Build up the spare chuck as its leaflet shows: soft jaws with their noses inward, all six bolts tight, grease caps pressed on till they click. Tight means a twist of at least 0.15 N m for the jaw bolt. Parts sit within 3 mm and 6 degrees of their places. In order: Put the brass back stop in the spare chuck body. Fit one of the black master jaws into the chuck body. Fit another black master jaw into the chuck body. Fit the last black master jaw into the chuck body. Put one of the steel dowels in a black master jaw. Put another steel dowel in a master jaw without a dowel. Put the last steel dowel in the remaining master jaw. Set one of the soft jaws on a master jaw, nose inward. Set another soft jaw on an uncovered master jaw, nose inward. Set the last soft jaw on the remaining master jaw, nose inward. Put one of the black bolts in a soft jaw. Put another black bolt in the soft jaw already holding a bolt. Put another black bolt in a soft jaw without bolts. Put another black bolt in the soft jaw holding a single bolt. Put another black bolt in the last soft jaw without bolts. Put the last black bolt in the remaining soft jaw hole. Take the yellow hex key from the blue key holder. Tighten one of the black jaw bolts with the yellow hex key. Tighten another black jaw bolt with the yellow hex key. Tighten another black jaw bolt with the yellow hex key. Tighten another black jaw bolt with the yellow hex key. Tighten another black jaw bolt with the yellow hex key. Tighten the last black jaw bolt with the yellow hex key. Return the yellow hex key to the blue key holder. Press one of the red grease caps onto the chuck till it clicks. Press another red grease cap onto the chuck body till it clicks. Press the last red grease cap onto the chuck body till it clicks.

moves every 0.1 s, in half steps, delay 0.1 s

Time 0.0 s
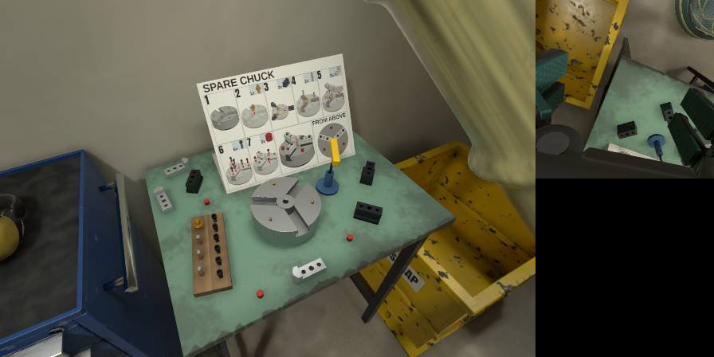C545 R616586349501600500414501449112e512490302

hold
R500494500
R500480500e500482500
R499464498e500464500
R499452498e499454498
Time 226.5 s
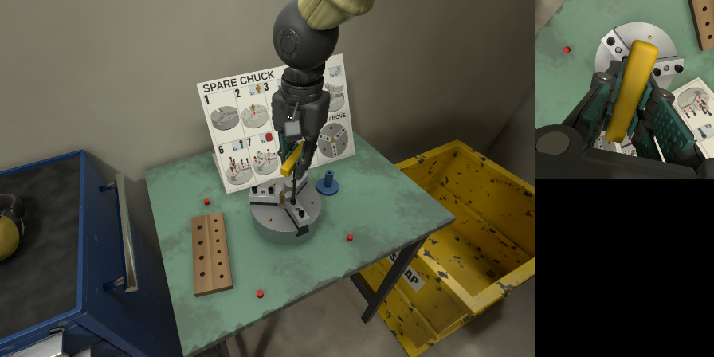C545 R511591348500600499409500542016e572441298

R493498499500384500500e576538568
R492498497500386500500
R492500497500386500500e570548564
R494500496500384500500
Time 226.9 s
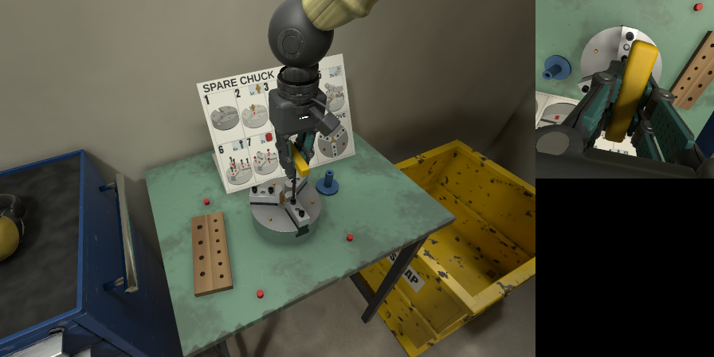C545 R509591348500600498410499457016e588449312

R496500495502384499500e563556559
R497500493502384499500
R498500490502384499500e551556551
R498498492500384500500e548556546
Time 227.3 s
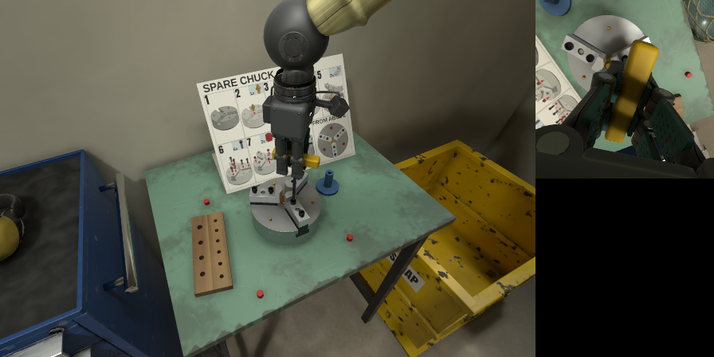C545 R508591347501600499476499403016e601461325

R501500493499384498500e542554542
R501500493502384499500
R501500493502386499500e538552535
R504500494500388500500
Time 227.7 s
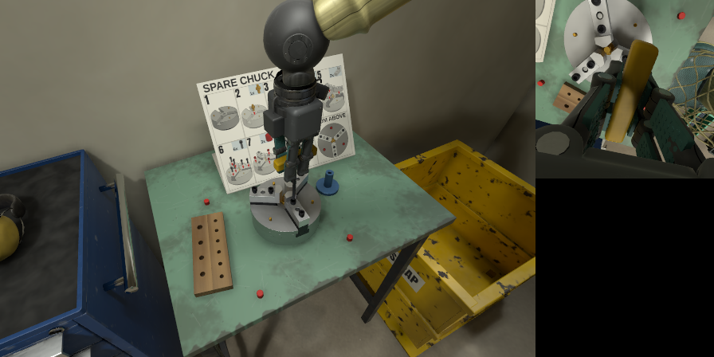C545 R509591346502600500559499419016e611472334

R506500495500388500500
R507500497502392499500e531544523
R505500497502394499500e529546524
R504498500502394499500
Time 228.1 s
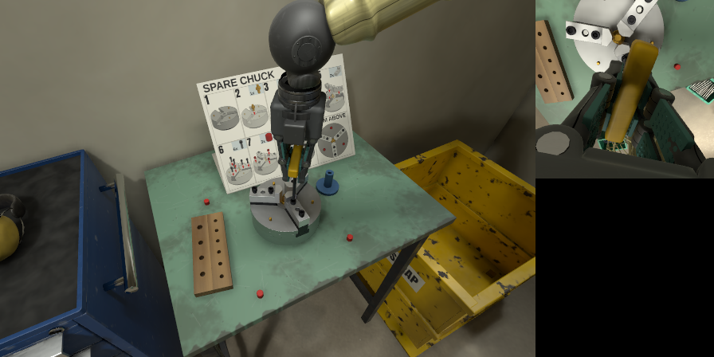C545 R510591345501600501599499489016e618482340

R507500501501398497500e524538518
R504500500499432498500
R500500500500472500500
hold
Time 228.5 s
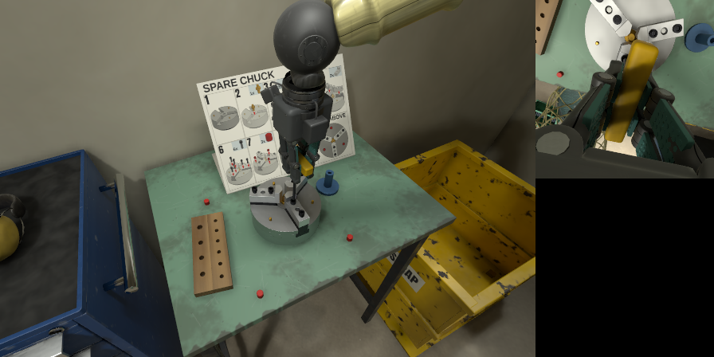C545 R511591345500600501588499547016e623490344

hold
hold
hold
R500502500
R499506498
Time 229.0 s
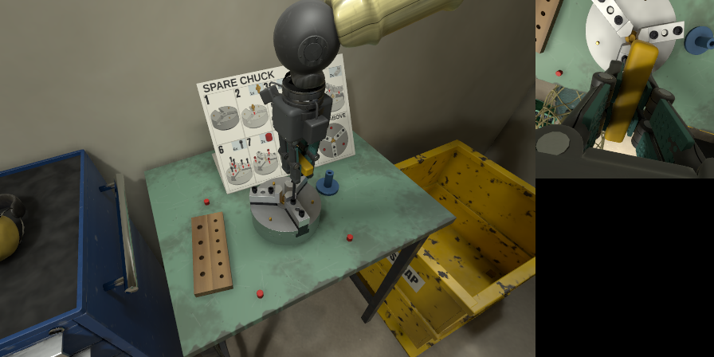C545 R511591345500600501588499548016e623490344

R499510498
R499510498500506500500
R497506499498542501500
R495504498498582501500e480474490
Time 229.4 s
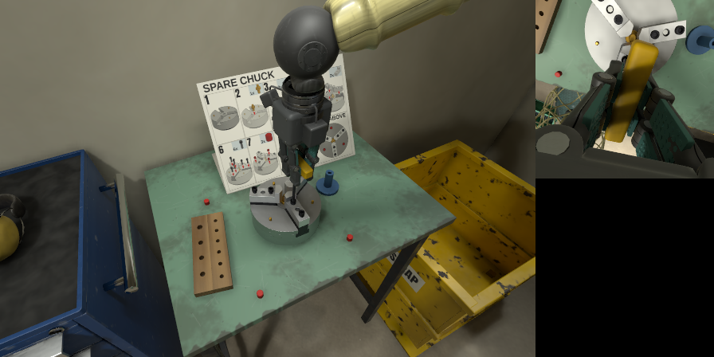C545 R511593345500600501589499547016e623491344

R493500499500600500500
R491500500500604500500e469460481
R492500502500608500500e469460481
R492500502500610500500e467458478
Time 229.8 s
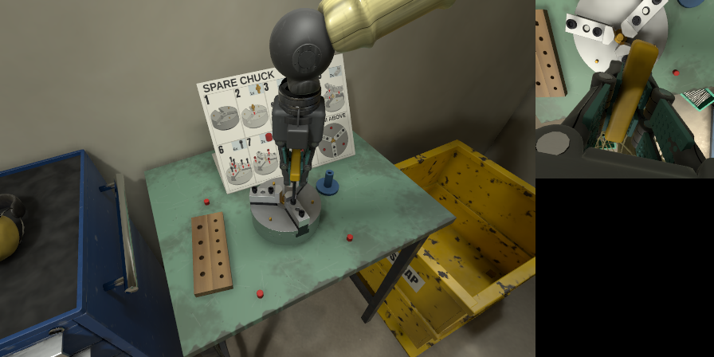C545 R510594345501600500598499479016e618484341

R493500503501612502500e466454474
R494500505501612502500e464452470
R494500507501614502500e461450468
R496500506501616502500e458448462
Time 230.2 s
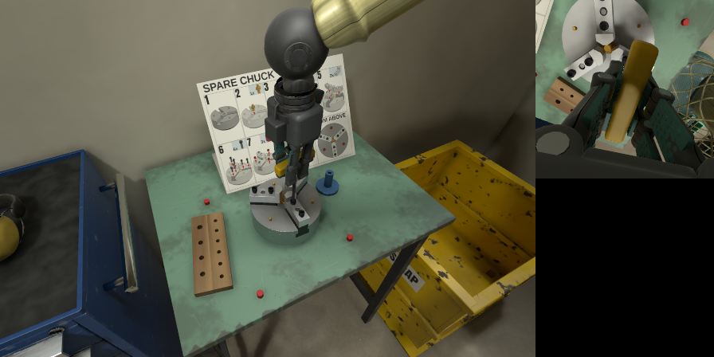C545 R508594346501600499550499414016e611474336

R499500507501618502500
R499500507501618502500
R501500506500618500500e447446452
R503500505500618500500
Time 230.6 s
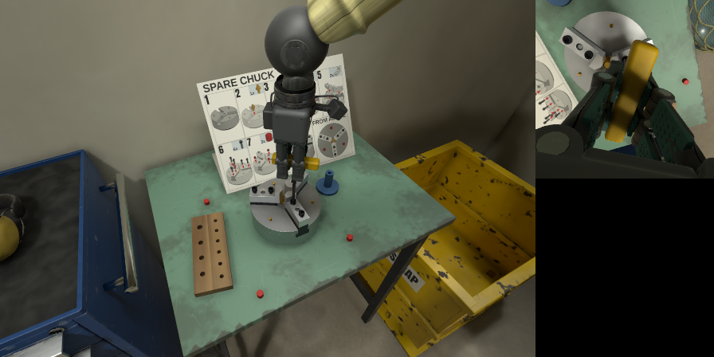C545 R508594348500600498465499406016e601462327

R504500505500618500500
R505500502500618500500e432448439
R506500499502618499500
R506500499500618500500
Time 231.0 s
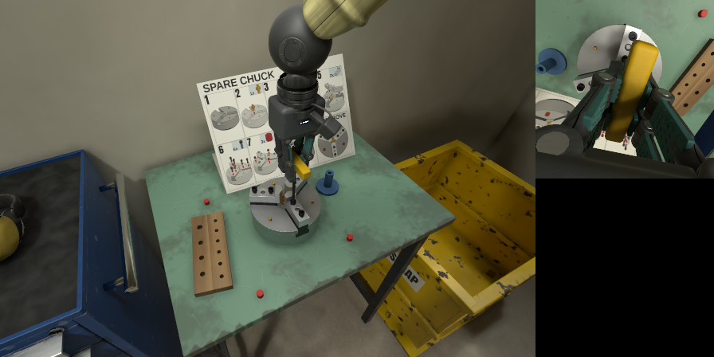C545 R509594349500600498405499469016e588451315

R508502498500618500500e424466436
R507502497500618500500e422472437
R506502495500616500500
R504502494500618500500
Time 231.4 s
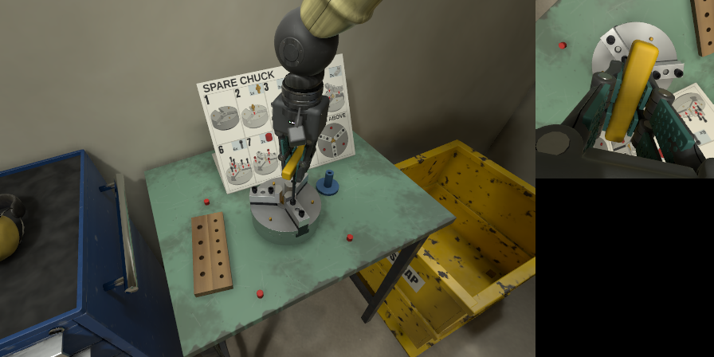C545 R511594349499600499416499555016e573443301

R503502492499618498500
R501502493501616497500e407494433
R501498493501596497500
R501490497502542499500
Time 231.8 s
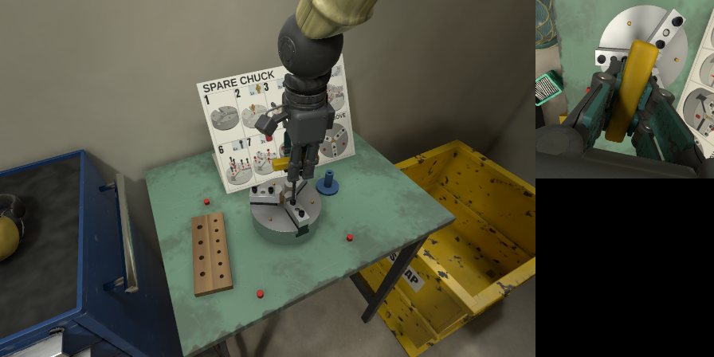C545 R512594347499600500490500599016e554440287

R500484500500480500500
R502488504500426500500
R501496506500396500500
R496500506499386498500e584512567
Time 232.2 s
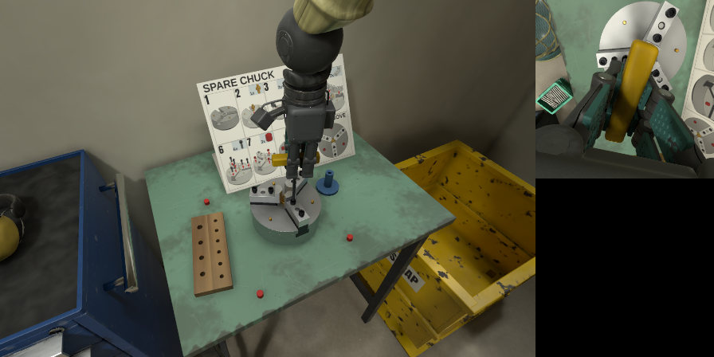C545 R512592347499600501484499599016e556439286

R494500505499384498500
R493498503500384500500
R493498503500386500500e583530569
R492498502502386499500e581536570
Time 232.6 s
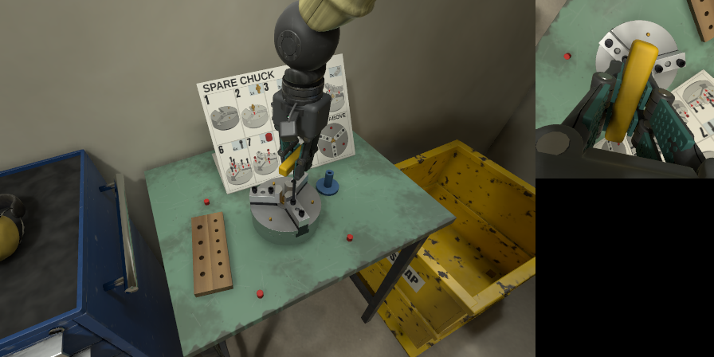C545 R511592348499600499414500551016e573442300

R491500500500384500500
R492500497500384500500
R494500496502386499500e566550562
R493498494502384499500
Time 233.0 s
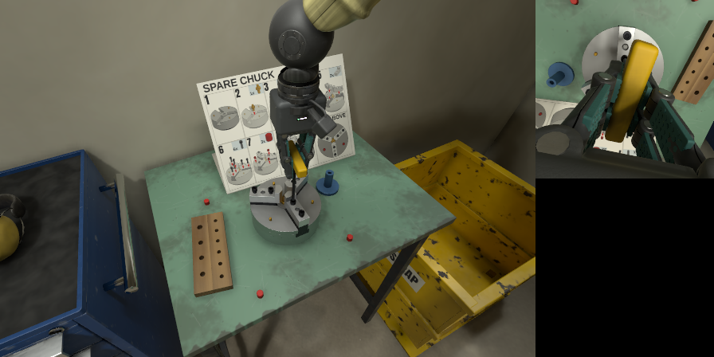C545 R509592348500600498406499467016e590451315

R495500494500384500500
R497500495500386500500e553556552
R498500492502386499500e550558550
R498500492502384499500e544556546
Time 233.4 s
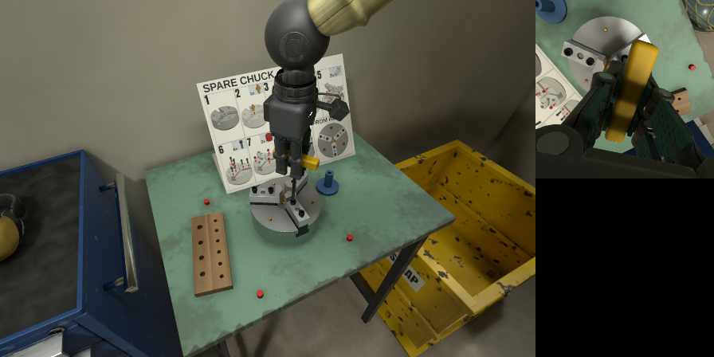C545 R508592347501600499465499406016e603462327

R500500491502384499500e541556540
R501500493501388497500e537552536
R504500494499390498500
R504500494500390500500
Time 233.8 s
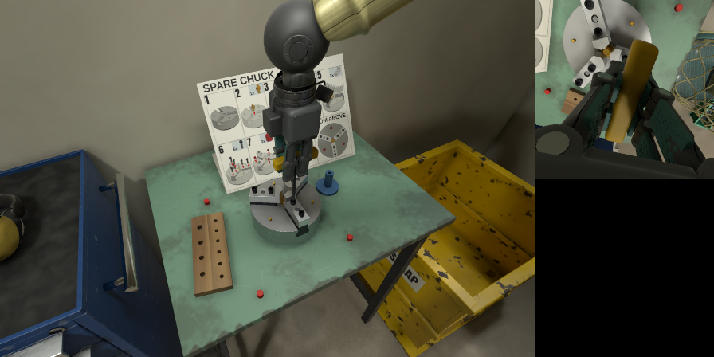C545 R508592346502600500549499413016e612474336

R506500495502390499500e532546525
R507500497502392499500e529546524
R506500499500392500500e527542520
R506500499500394500500e526540517
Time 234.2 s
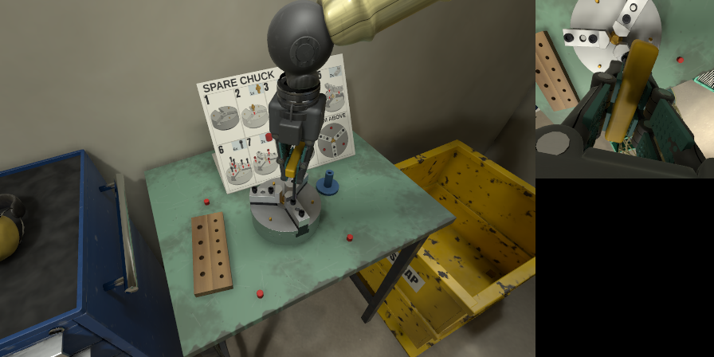C545 R510592345501600501597499477016e619484341

R504498500502396499500e523540516
R504498500502426499500
R502500499500468500500
hold
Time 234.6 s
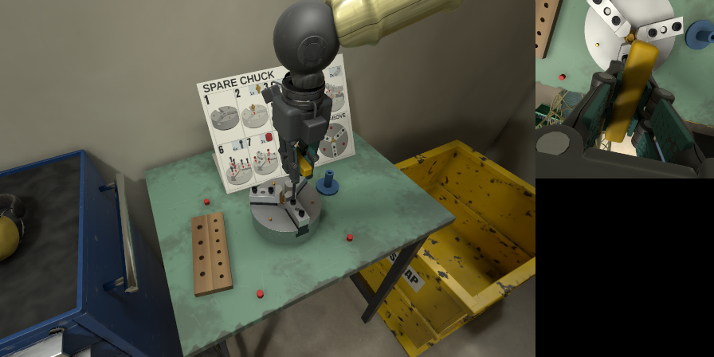C545 R511592345500600501589499545016e624491344

hold
hold
hold
R498502501
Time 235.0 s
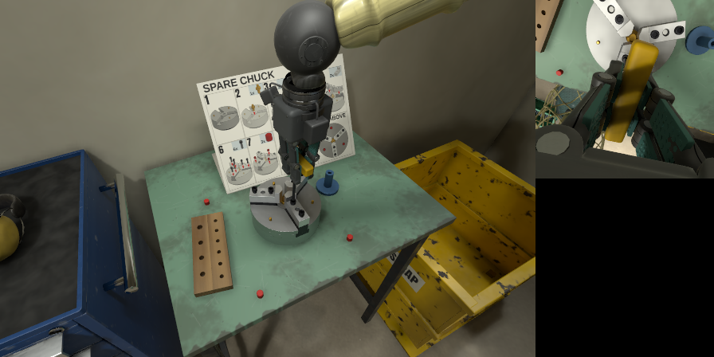C545 R511592345500600501587500548016e624492344

R498506501502500499500
R497510499
R497510499500506500500
R496506497500544500500
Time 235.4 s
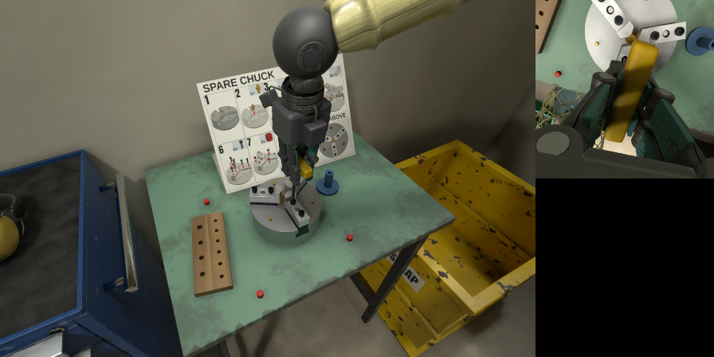C545 R511593345501600501588499548016e623492345

R495502498500582500500e481476491
R493500499500602500500
R491500500500606500500
R492500502501608502500e472460482
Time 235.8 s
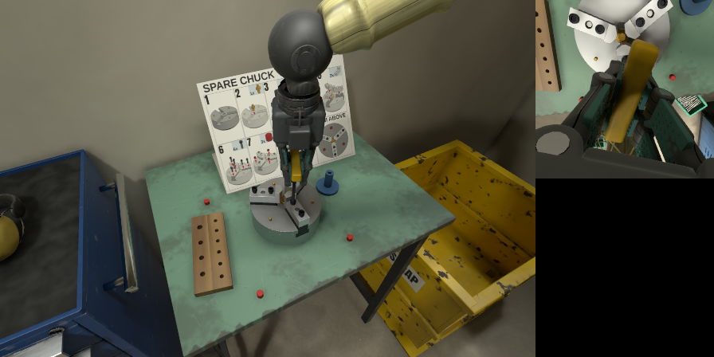C545 R510594345502600500599498489016e619487343

R492500502501608502500e474462481
R494500505501608502500e472460478
R494500505501608502500e468456473
R494500505501608502500e467454471
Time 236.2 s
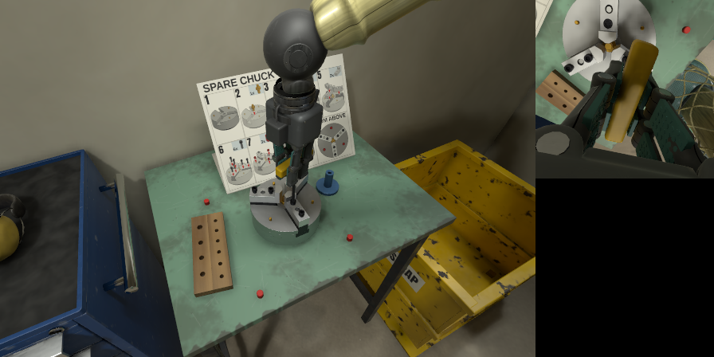C545 R508594346502600499560498420016e613478339

R496500506501608502500e465454468
R497500508501608502500
R499500507501608502500
R501500506500608500500e457450460
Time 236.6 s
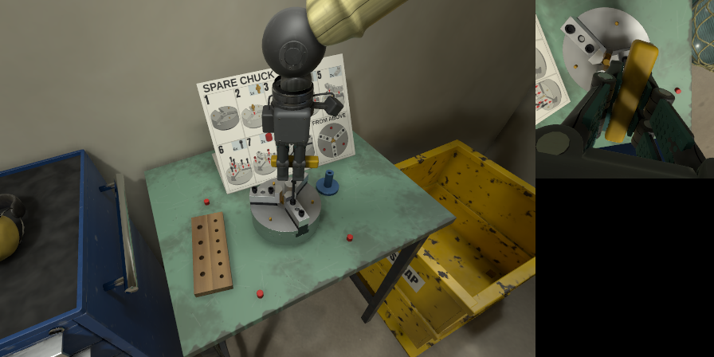C545 R508594347501600498482499402016e606468332

R501500506500608500500
R503500505501608502500e451450452
R504500503503606501500
R505500502503608501500
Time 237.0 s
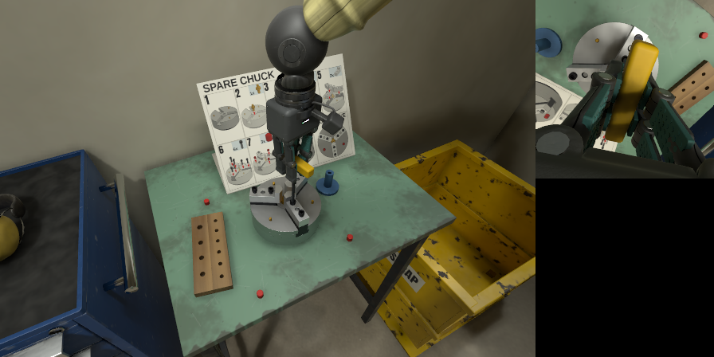C545 R509594349500600498416499446016e596458323

R505500502500608500500e437456441
R506500499500608500500
R506500499500608500500
R507500497500608500500e427466439
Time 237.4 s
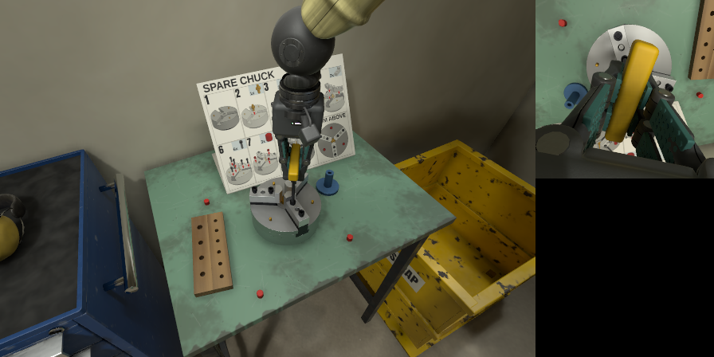C545 R510594349499600499403499524016e583448310

R505500496500602500500e430474444
R503500496500568500500
hold
R500500500500506500500
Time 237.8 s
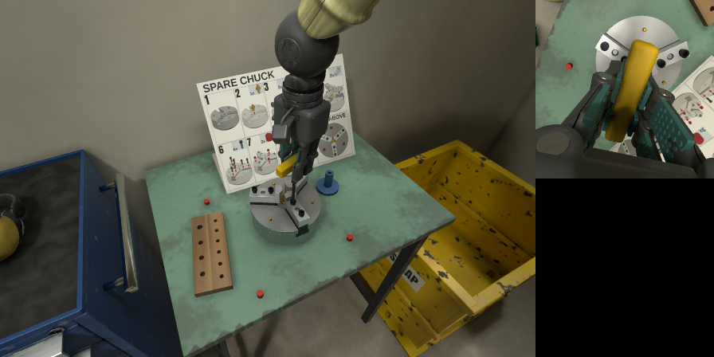C545 R511594348499600500433500574016e569442299

hold
hold
R499492498502490499500
R499482498502476499500
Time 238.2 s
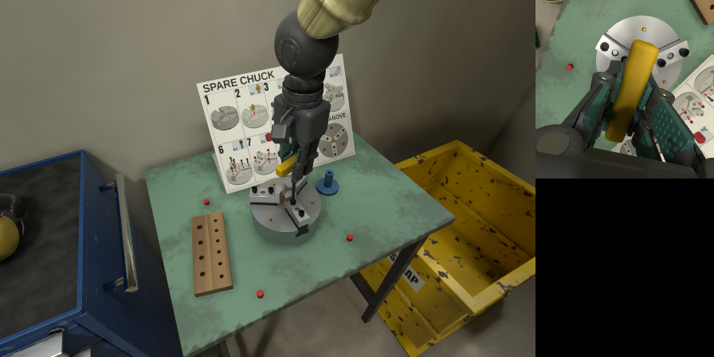C545 R511594348500600500432500574016e568442298

R501476497500462500500
R502480495500450500500e555506523
R503490492500426500500
R502496490501402497500
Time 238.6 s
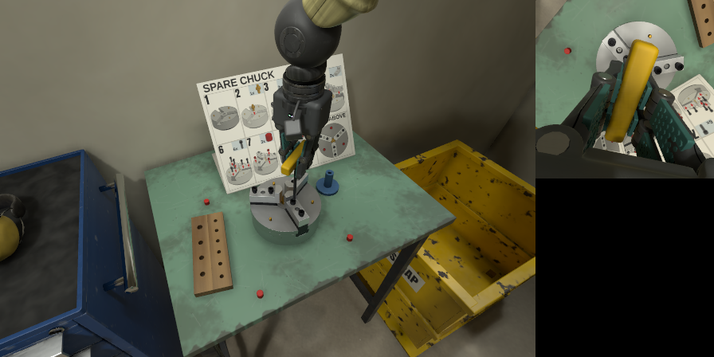C545 R511590348500600500412500548016e576442300

R504496489501392497500e580532553
R502496490502390499500e585540559
R503498492502390499500e580546558
R503498492501390497500
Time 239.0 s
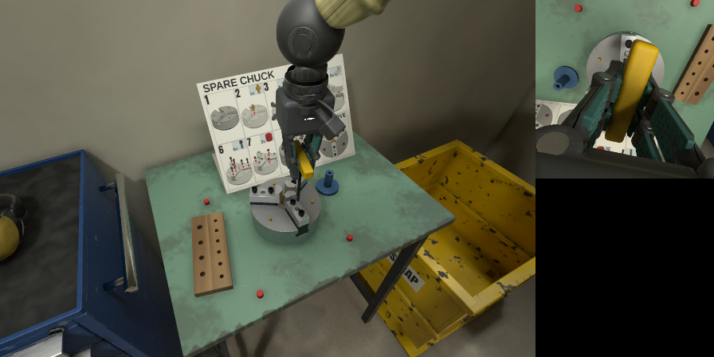C545 R512589346500600500405500469016e593448311

R502498490501390497500
R501498488501390497500e565554554
R501498488502392499500e559558552
R503500492502390499500e552556546
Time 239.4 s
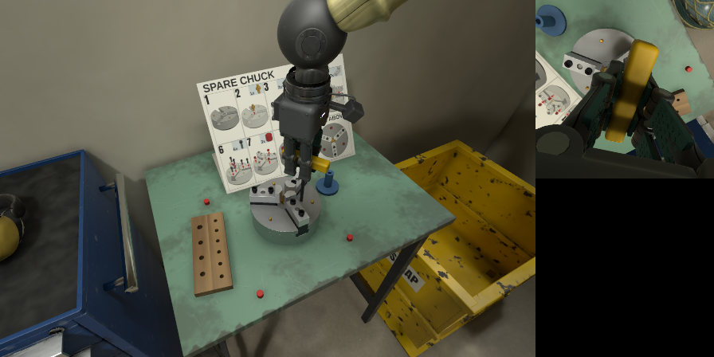C545 R513589343500600501459501409016e607459322

R503500492501390497500
R502498490501390497500e541554536
R502498490501390497500e538554535
R505498491501390497500e532550531
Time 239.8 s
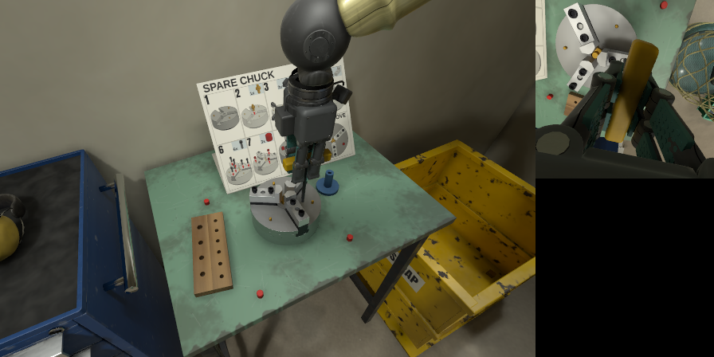C545 R513589342500600501540501408016e617471331

R504500489501390497500e529546528
R503500488501388497500e525546526
R502500490501390497500e524542522
R504500489501390497500e521540521
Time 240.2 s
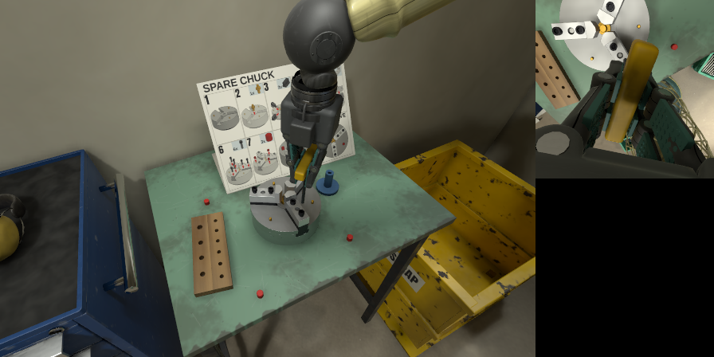C545 R514589340500600501595500468016e624481337

R504500489501390497500e518538520
R503502488501392497500e517534517
R501506488501412497500e511530515
R503510492502438499500e507522510
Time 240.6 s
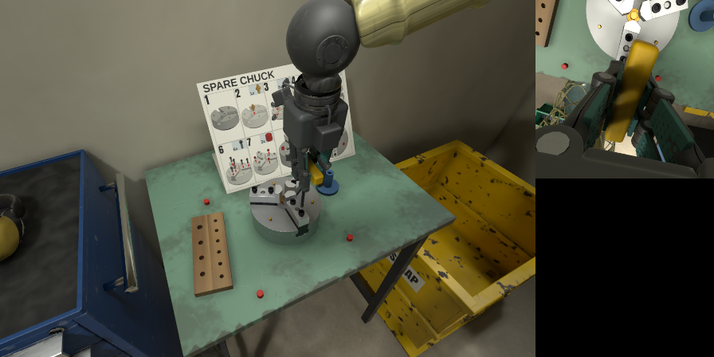C545 R515589337501600501589499546016e627489342

R501508497500468500500
R499502498
R499500498500498500500
hold
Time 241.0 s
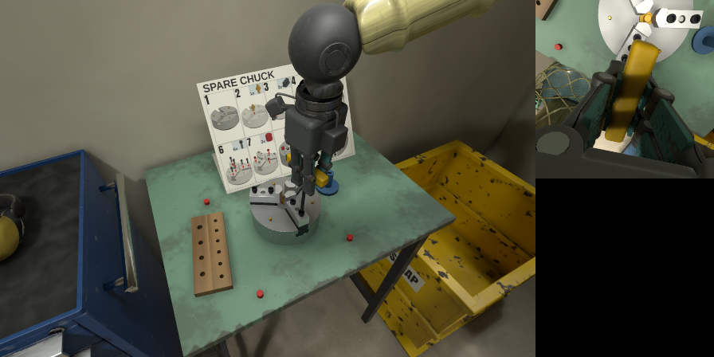C545 R515591337500600501577499564016e628492343

hold
R498500501
R498504501499500498500
R499508498
R499510498500508500500
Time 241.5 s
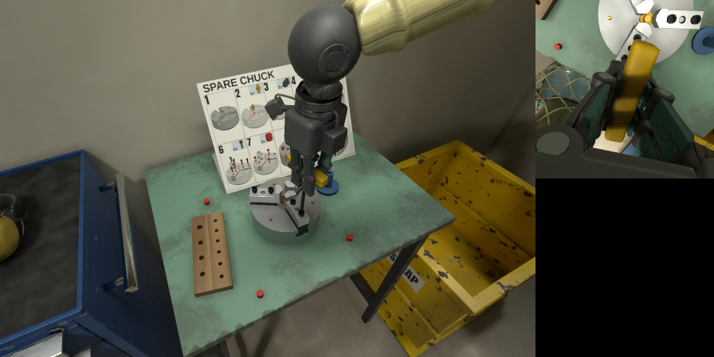C545 R515591337501600501577499564016e628492343

R497508499500544500500
R495504498498580501500e483476492
R492500497500600500500
R492500497500606500500e474462483
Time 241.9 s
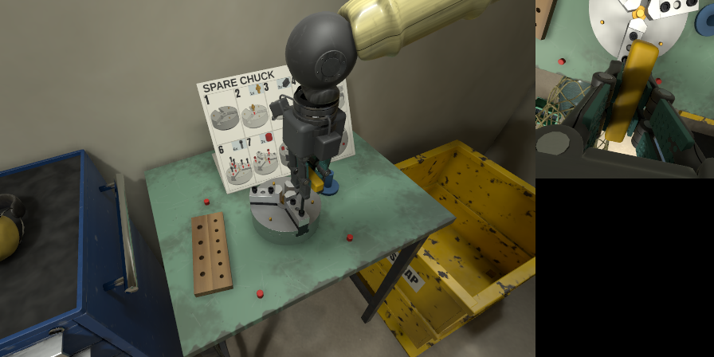C545 R515593337501600500593499537016e626490343

R493500499500606500500
R494500501500606500500e475462481
R495500503500608500500
R493500503500612500500e471456476
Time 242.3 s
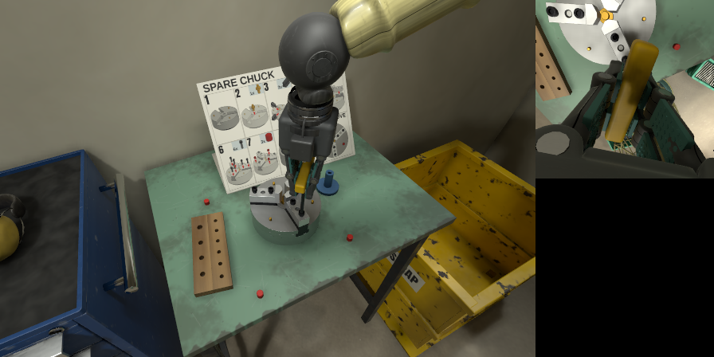C545 R513593337502600500591498459016e620481339

R495500504500612500500e470454474
R496500506500612500500
R496500506498612501500
R498500505500612500500e463450462
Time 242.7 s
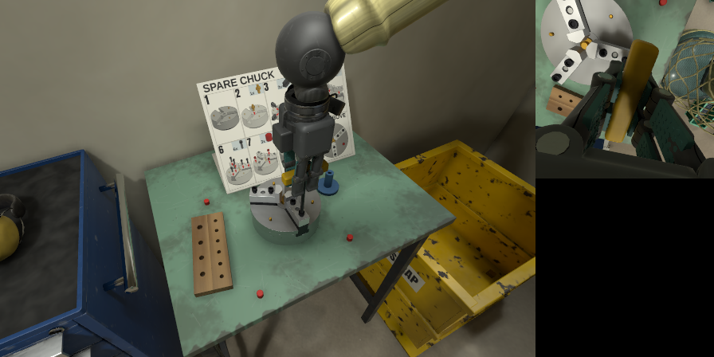C545 R512593338501600499530498405016e614471333

R500500504500614500500
R503500505500612500500
R503500505500612500500e452444450
R504500505500612500500
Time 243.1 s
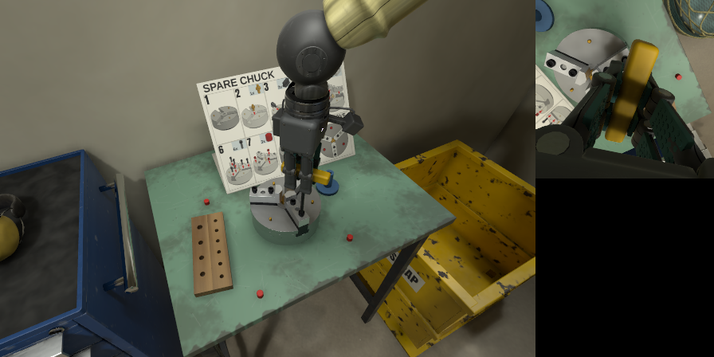C545 R512593339500600498448499414016e605459323

R505500502500612500500
R507500501500612500500e435448436
R506500499500612500500
R506500499500614500500e425458434
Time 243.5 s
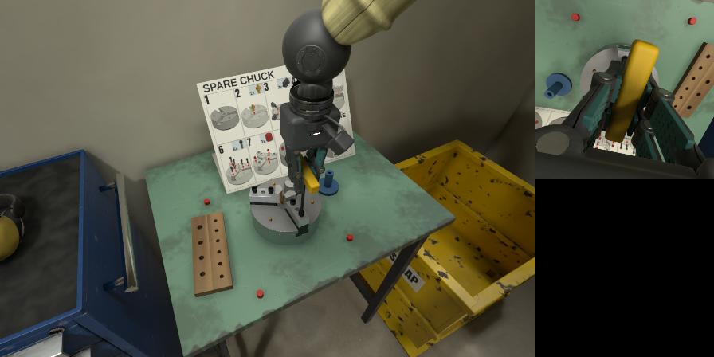C545 R514593340499600499402499482016e592448311

R505500497500614500500
R506500495499610498500
R504500494499610498500e419476434
R504500494500612500500
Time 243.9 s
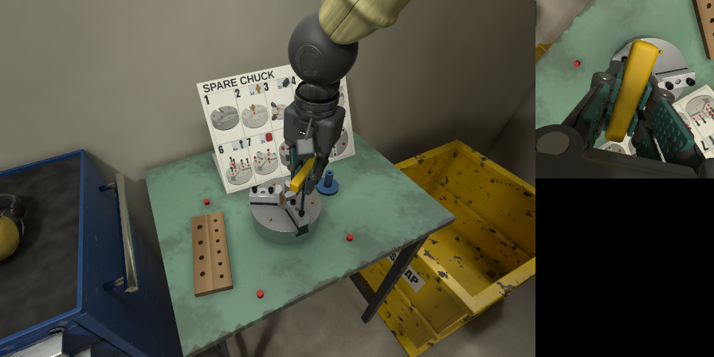C545 R515593340499600500422499563016e576440296

R504500494500612500500
R503502492500612500500e415490436
R501496493501576497500
R501486497501522497500
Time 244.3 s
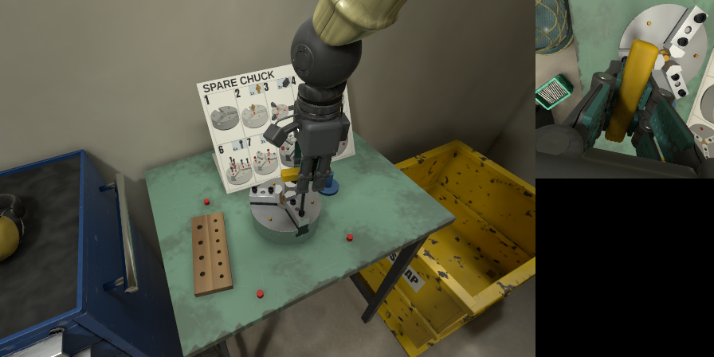C545 R516593339499600500496500600016e559437283

R501484502499462498500
R501490506500416500500e572502546
R499498507500390500500e589510567
R496500506500384500500
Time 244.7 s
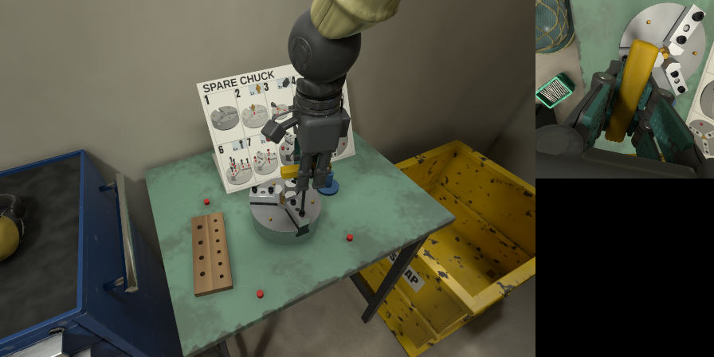C545 R516591339500600501477499597016e563436283

R494500505500384500500
R491498504500386500500e586532575
R493498503500386500500e587538577
R493500503500386500500e581544575
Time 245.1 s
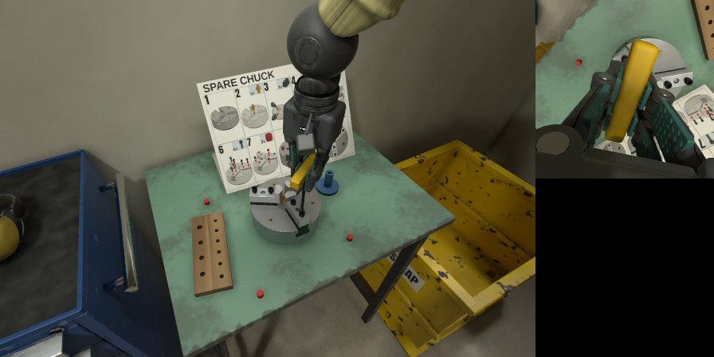C545 R515591340499600499410500544016e582441299

R493500499500386500500e575550571
R491500495502384499500e570554569
R491498495502384499500e564556565
R493500494502384499500e557558561
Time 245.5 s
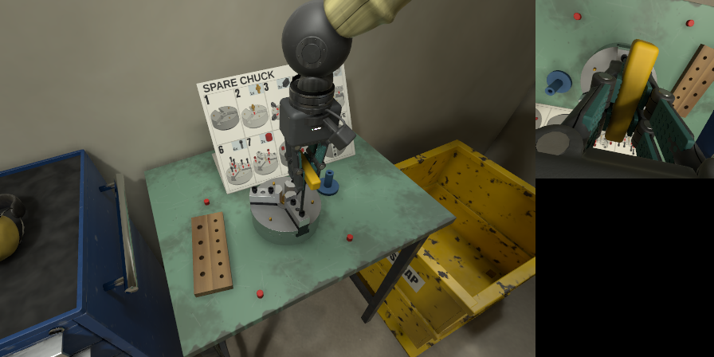C545 R513591340500600499409499459016e598451314

R497500493500386500500e551560558
R497500493499386498500e547558553
R498500492502384499500e543558549
R498500492502382499500e538556544
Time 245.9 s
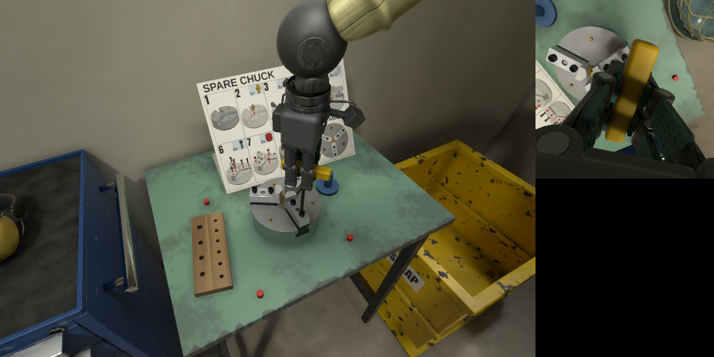C545 R512591339501600498472499404016e610464327

R501500493500386500500e535554537
R503500492499388498500
R504500494502388499500e530548530
R504500494502390499500
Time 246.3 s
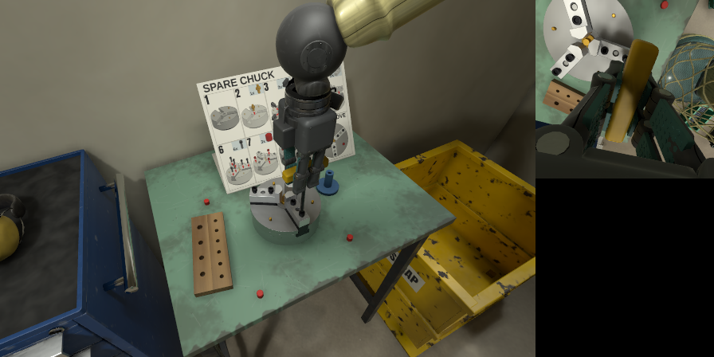C545 R512591337502600499555498417016e617475335

R506500495500392500500e529546524
R507500497500392500500e530548521
R506500499502394499500e525544519
R506500499502394499500
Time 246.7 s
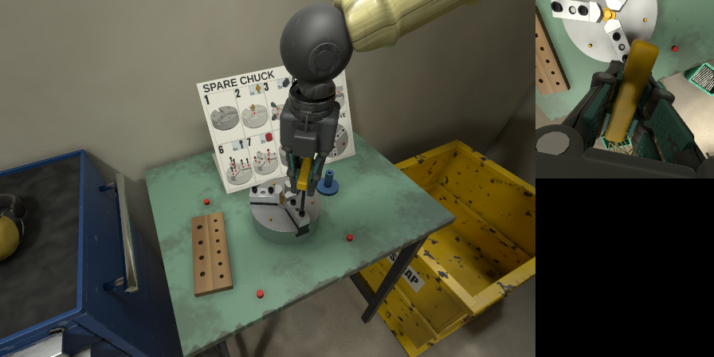C545 R514591336501600500599499484016e624485340

R504500500501402497500e520534515
R503498501499438498500
R501500502500478500500
hold
